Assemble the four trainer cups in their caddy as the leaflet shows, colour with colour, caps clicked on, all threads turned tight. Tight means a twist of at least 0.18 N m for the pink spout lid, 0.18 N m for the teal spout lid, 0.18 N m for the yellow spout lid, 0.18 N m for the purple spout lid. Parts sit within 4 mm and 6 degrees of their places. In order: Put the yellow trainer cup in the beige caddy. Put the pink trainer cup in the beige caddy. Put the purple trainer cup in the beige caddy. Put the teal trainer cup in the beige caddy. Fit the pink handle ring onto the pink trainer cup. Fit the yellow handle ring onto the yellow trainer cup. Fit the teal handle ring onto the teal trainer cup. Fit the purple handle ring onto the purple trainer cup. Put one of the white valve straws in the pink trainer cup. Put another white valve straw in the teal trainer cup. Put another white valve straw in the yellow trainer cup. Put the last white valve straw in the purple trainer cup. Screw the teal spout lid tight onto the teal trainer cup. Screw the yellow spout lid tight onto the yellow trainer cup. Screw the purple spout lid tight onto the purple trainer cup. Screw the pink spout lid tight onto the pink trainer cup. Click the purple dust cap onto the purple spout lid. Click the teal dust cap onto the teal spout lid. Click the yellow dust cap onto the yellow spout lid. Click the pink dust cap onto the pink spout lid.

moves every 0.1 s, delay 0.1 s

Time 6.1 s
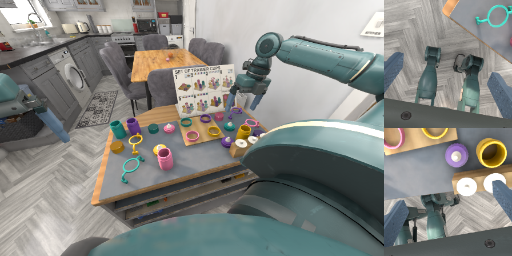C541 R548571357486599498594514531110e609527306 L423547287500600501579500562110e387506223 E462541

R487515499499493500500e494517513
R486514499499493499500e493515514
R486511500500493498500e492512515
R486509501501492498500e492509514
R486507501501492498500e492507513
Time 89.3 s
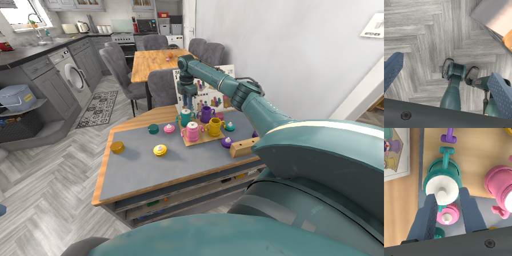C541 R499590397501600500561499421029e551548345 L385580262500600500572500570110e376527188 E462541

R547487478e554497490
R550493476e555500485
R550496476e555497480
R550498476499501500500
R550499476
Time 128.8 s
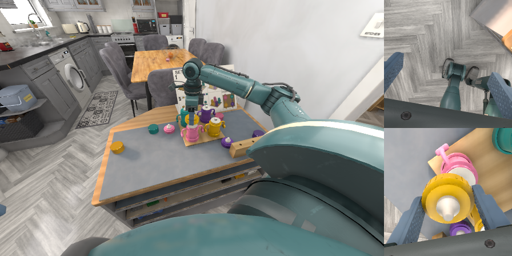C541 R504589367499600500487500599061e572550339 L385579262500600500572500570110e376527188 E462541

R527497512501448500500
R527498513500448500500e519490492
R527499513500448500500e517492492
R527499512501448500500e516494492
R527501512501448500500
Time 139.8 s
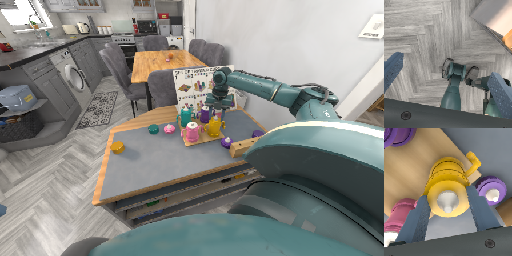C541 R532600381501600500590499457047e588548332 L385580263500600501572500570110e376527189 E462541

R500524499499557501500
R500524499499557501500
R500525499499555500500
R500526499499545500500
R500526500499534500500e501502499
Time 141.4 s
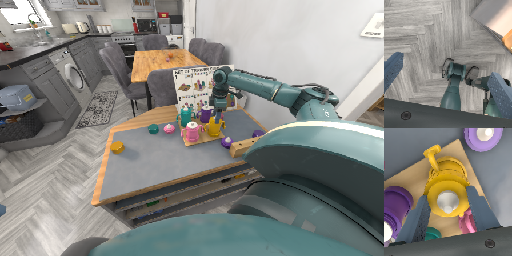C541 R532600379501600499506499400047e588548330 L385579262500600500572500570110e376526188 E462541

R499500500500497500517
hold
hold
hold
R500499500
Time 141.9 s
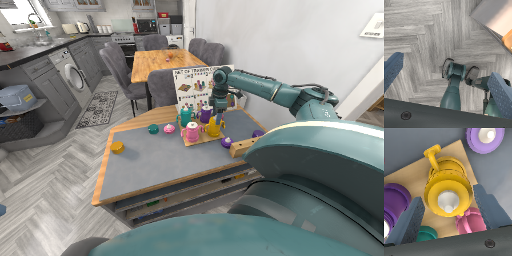C541 R532600379501600499508499400064e588548330 L385579262500600500572500570110e376527188 E462541

R500490500
R501480499500497500500
R504473495500483500500
R508472491500467500503
R510480489500456500500
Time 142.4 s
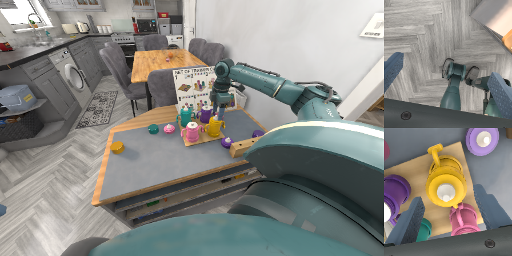C541 R533589377501600499531499405067e589546330 L385579262500600500572500570110e376527188 E462541

R510490488500452500503
R511498487500450500500
R511501487500450500503
R511505487500450500500
R511508487499450500503
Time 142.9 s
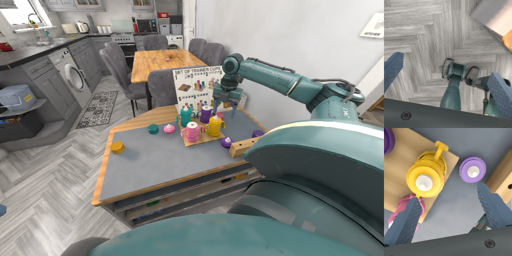C541 R539587371501600500593499464073e596542324 L385580262500600500572500570110e376527188 E462541

R511511487499450500500
R511514487500449500500
R511517488500449501500
R511521488500450500500
R510530488500452500500
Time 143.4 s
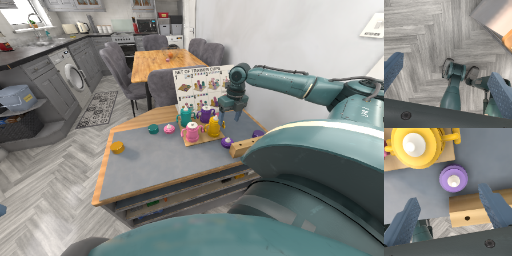C541 R544595364501600499586500551076e602537317 L385580262500600500572500570110e376527188 E462541

R509537489500457500500
R506538493500472500500
R503533497500487500500
R500520499
R500507500
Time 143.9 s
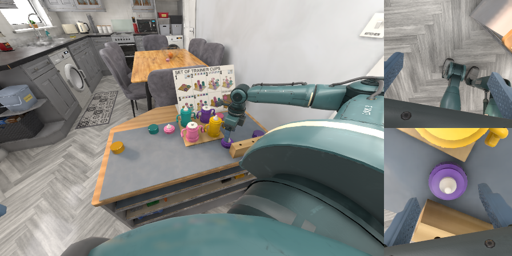C541 R547612361501600499556500583076e603537316 L385580262500600500572500570110e376527188 E462541

hold
hold
R500511500
R500522500
R500528500
R500525500
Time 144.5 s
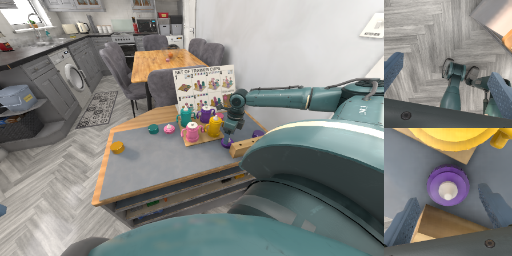C541 R547618361501600499556500583076e602539318 L385580262500600500572500570110e376527188 E462541

R500518500
R500510500
hold
R500501500
R500500500500500500472
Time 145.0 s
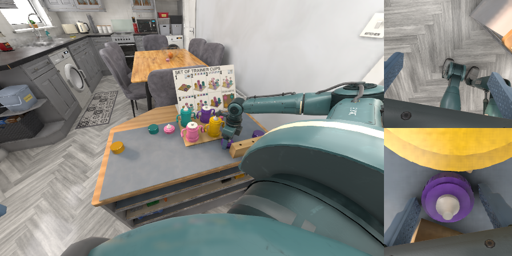C541 R547624361501600499556500583076e601540319 L385580262500600500572500570110e376527188 E462541

hold
hold
hold
hold
hold
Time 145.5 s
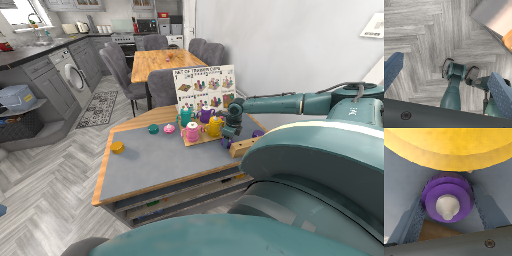C541 R547624361501600499556500583060e601540319 L385580262500600500572500570110e376527188 E462541

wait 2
R500490500
R500478500
R500464500
R500455500500499500500
R499449501500497500500e507494493
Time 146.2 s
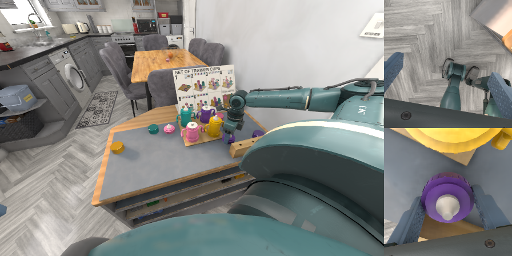C541 R547611361500600500556500583060e603536316 L385580262500600500572500570110e376527188 E462541

R497448504499493500500e502501498
R492453514499481500500
R488459525500468500500
R484469532500458500500
R482477536500453500500
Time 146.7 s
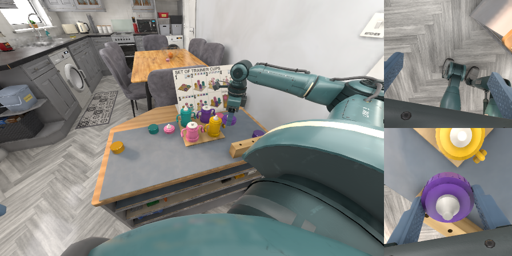C541 R543589368500600499526501597060e601538318 L385579262500600500572500570110e376527188 E462541

R481486537500451500500
R481492537501451500500
R481496537501451500500
R481499537501451500500e464505522
R481503537501451501500e464500520
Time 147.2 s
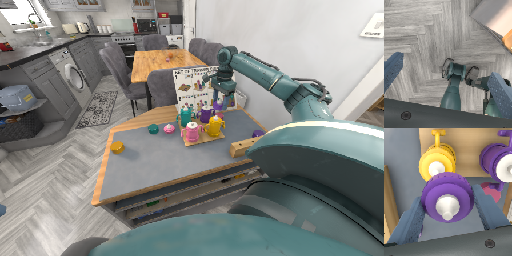C541 R533583389500600498435502576060e580547335 L385579262500600500572500570110e376527188 E462541

R481506538502451501500
R481511538502451500500
R482516536502453500500
R486521529502462500500
R491523520502474500500
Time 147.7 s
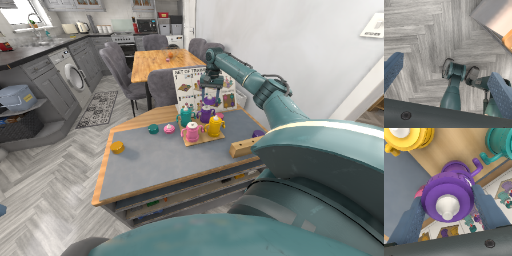C541 R524589407500600498400500505060e560547343 L385580262500600500572500570110e376527188 E462541

R496516511501487499500
R499507504501495499500
R500501501
hold
hold
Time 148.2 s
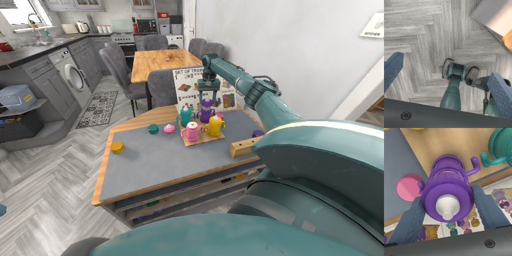C541 R522593409501600499400501492060e557548344 L385579262500600500572500570110e376527188 E462541

hold
R500510500
R500518501
R500520500
R499514500
R500509500
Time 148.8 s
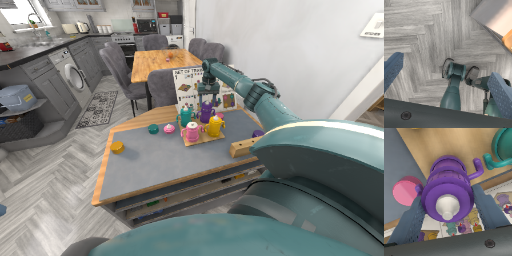C541 R522600409501600499400501492060e557550343 L385579262500600500572500570110e376527188 E462541

R500506501
hold
R500502500
hold
hold
R500505500
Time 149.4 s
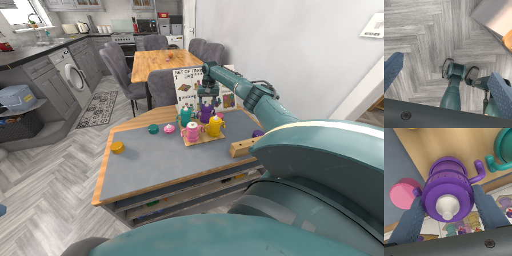C541 R522601410501600499400501493060e557551344 L385580262500600500572500570110e376527188 E462541

R500507500500504501500
R500508500500522500500
R500508500499542500500
R501508500499553500500
R501508500500555500500e502503499
R501508500500555500500e503501499
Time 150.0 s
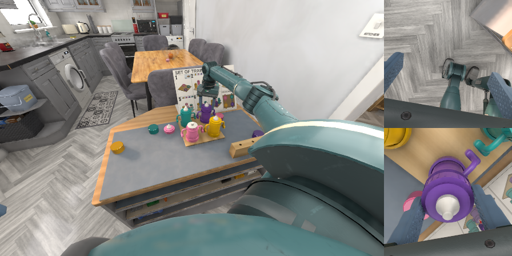C541 R523602410501600500413501549060e557552344 L385580262500600500572500570110e376527189 E462541

R501508500499555501500
R500508500499555500500
R500508500500556500500
R501508500500556500500
R501508500500555500500
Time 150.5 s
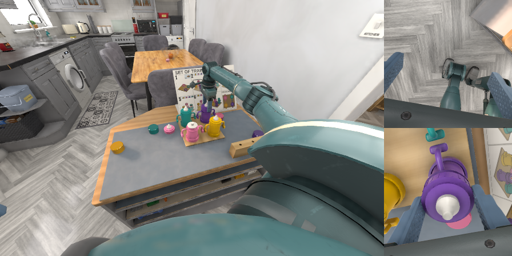C541 R523602410501600499492501600060e557553344 L385580262500600500572500570110e376527189 E462541

R500508500500555500500
R500508500500556500500
R500508500499556500500
R500508500499555499500e499502499
R500507500499556499500
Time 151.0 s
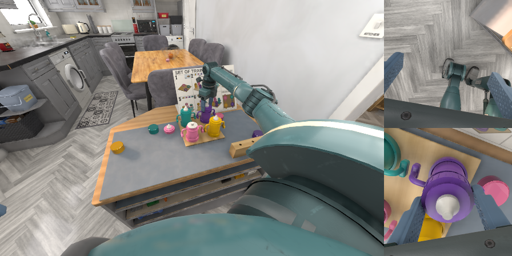C541 R522602409500600499579500562060e556554343 L385580262500600500572500570110e376527189 E462541

R500507500499556500500
R500507500499556500500
R500507500499555499500
R500507500499555499500
R500507500499555500500
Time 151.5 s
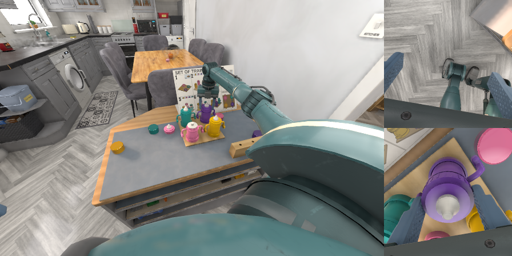C541 R522602410501600500595499469060e555556343 L385580262500600500572500570110e376527189 E462541

R500507500499555500500
R500507500499555500500e500503499
R500507500499556500500e501503498
R501507500500556500500e500504500
R500507500499556500500
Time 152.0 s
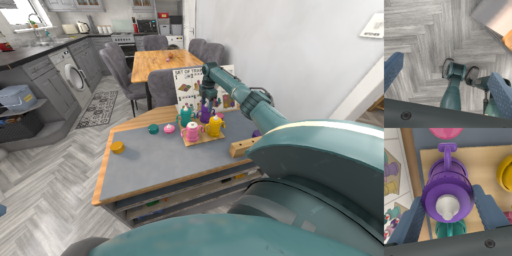C541 R522602410500600500536499407060e555556343 L385579262500600500572500570110e376527189 E462541

R500507500499555500500
R501507500499555500500
R501507500499552499500
R501507500499534499500
hold
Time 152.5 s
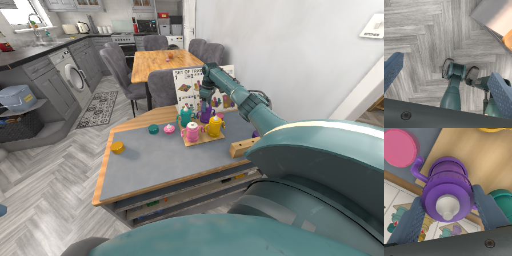C541 R522602410501600500438500421060e553559343 L385580262500600500572500570110e376527189 E462541

hold
R501507500499501500500
hold
hold
R500503499
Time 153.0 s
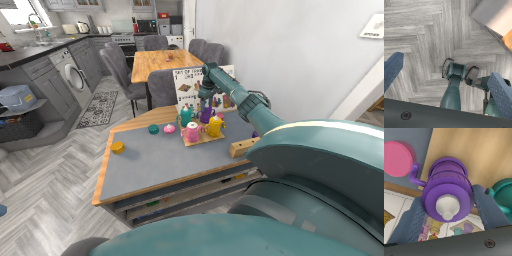C541 R522603410500600500434500425060e553559343 L385580262500600500572500570110e376527189 E462541

R500500499499500499512
hold
R500499500
hold
R500498500500499501500
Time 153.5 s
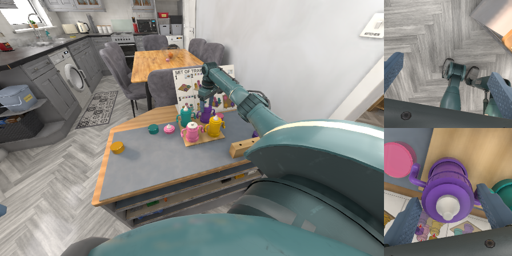C541 R522602409501600499434500425072e553558343 L385580262500600500572500570110e376527188 E462541

R500491500500494501500
R501485500500485500500
R500487500500467500500
R500495500500450500485e504492501
R500500500500442500500
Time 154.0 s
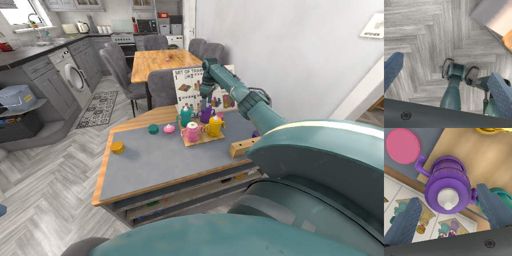C541 R522598409501600499463499407072e553557343 L385580262500600500572500570110e376527188 E462541

R501501500500440500500
R500500500500439501500
R500500500500439501500
R500500500500439500500
R500500500500440500500
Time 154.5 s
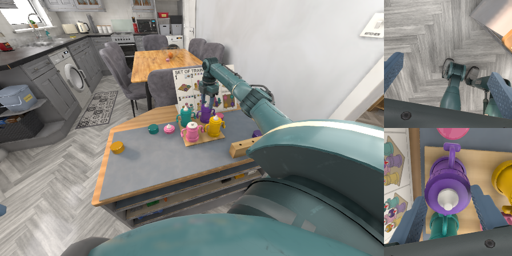C541 R522598409501600499572499431057e555554343 L385579262500600500572500570110e376527188 E462541

R500500500500440500500
R501500500500439500500e504495500
R500500500500439501500
R500500500500440501500
R500501499500440500500
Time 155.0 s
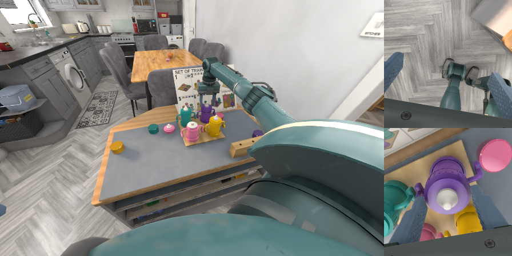C541 R522597409500600499598500521057e556552343 L385579262500600500572500570110e376527188 E462541

R500500500500439500500
R500500500500439500500
R500500500500439500500
R500500500500440500500e503494499
R500500500500439501500
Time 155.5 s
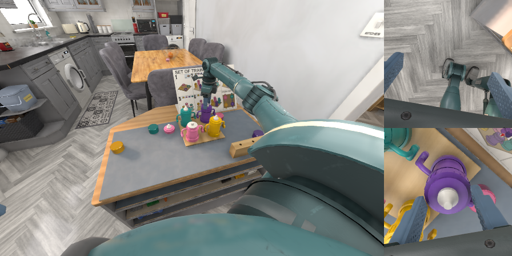C541 R522598409501600499516501599057e556551344 L385579262500600500572500570110e376527188 E462541

R500500500500439501500
R500501500500443500500
R500502500501464500500
R500503500501486500478
R501503500500498500500
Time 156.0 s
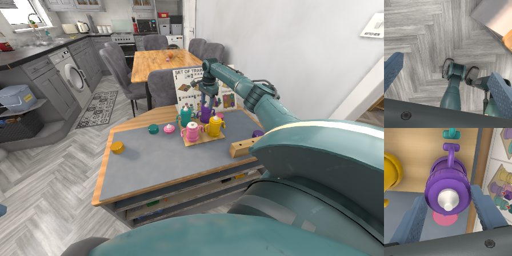C541 R522598409501600499444501583057e557550344 L385580262500600500572500570110e376527188 E462541

hold
hold
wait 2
R500506500
R500511500500504500500
R500512500500522500500
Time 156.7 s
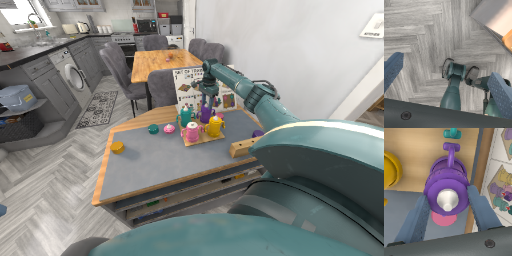C541 R522599410501600500444501583049e557551344 L385580262500600500572500570110e376527189 E462541

R500513500499542500500
R500514500499553500500
R500515500499555499500
R500515500499556499500
R500516500499556500500e500506500
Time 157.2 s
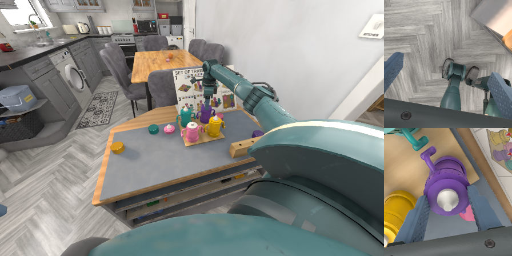C541 R522599410500600500518500598050e557552344 L385580263500600500572500570110e376527189 E462541

R500517500499556500500e501505499
R500517500498556500500
R500517500498556499500
R500517501498555499500
R500518501499556499500
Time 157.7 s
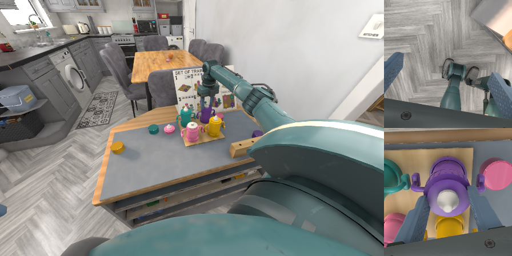C541 R522600410501600500596500529050e556554344 L385580263500600500572500570110e376527189 E462541

R501519500499556500500
R501519500499556500500
R501520501499556500500e500507499
R501521501499556500500e500507499
R501521501499556500500e500509498
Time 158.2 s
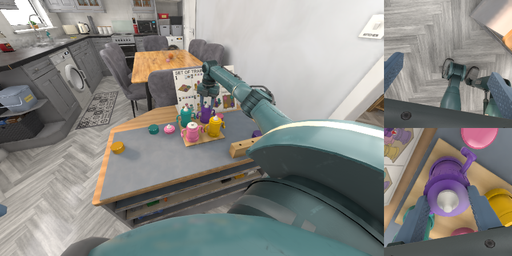C541 R522600410501600500577499436050e555555344 L385580263500600501572500570110e376527189 E462541

R501522501499556500500e500511497
R501523500499556500500e501511497
R501523500499556500500
R501524500499555500500
R501525500499546499500
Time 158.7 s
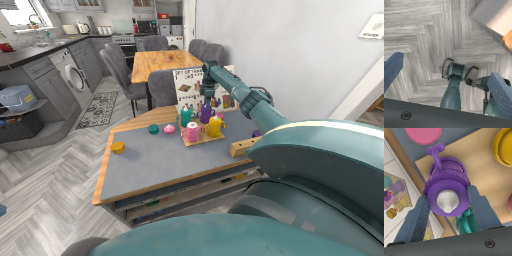C541 R522600410500600500490500401050e554556344 L385580263500600501572500570110e376527189 E462541

R501525500499534499500
R501525500499519499500
R501525501499509499500
hold
hold
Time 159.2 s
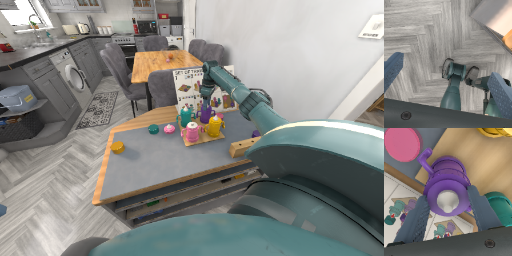C541 R522600410500600500460500409050e554557344 L385580263500600501572500570110e376527190 E462541

R502519501
R502512501
R501506500
R501501500499499499500
R501499500499489499500
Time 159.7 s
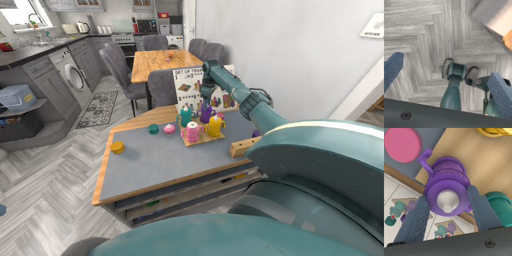C541 R522599409500600500459500409050e554557343 L385579262500600500572500570110e376526188 E462541

R501499500500480500500
R500499500500484500500
R500500500500493500514
R500500500
hold
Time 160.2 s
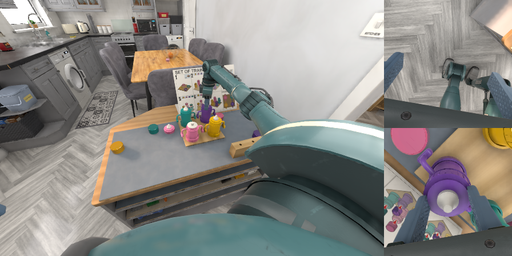C541 R522599409500600499479499402054e555557343 L385579262500600500572500570110e376526188 E462541

hold
R500499500
R500490500
R497480499500499500500
R486472495500496500500
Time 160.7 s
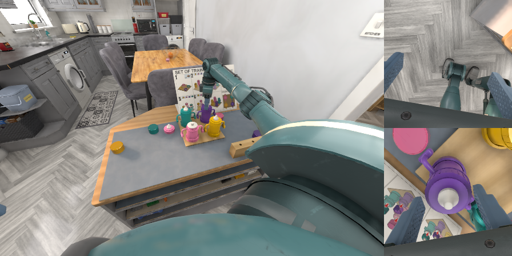C541 R523596409501600499478499402064e554556343 L385579262500600500572500570110e376527188 E462541

R473472489500493500505e490489504
R461480484500490500500e486494503
R454490481500489500508e481500502
R450500480499488500500e477504500
R449505480500487500503e476504500
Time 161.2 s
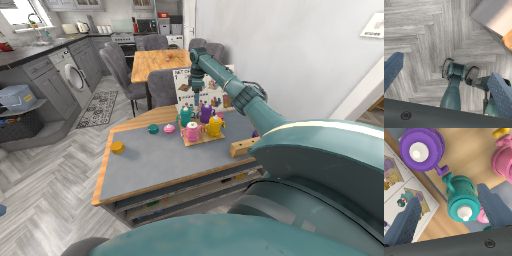C541 R502587401501600499496499400073e546553344 L385579262500600500572500570110e376527188 E462541

R451511480500487500500
R452515480500488500500
R454520482500488500500
R455524483500489500500
R461532484500490501500
